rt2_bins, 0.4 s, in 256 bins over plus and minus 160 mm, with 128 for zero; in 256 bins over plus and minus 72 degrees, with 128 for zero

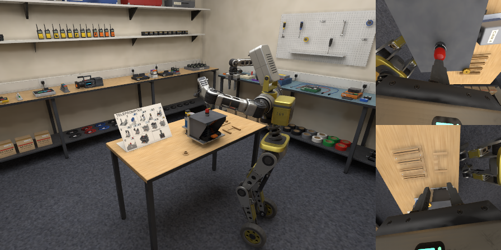R 389 -189 388, 0 0 -100, -98 20 0, 42. L 463 96 296, -16 -20 -97, 79 -61 0, 0. Base. Camera -322 1621 874, 49 -77 -39, -84 -53 -1

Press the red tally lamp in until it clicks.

0 128 128 128 128 128 128 158 128 128 117 128 128 128 255 128 128 128
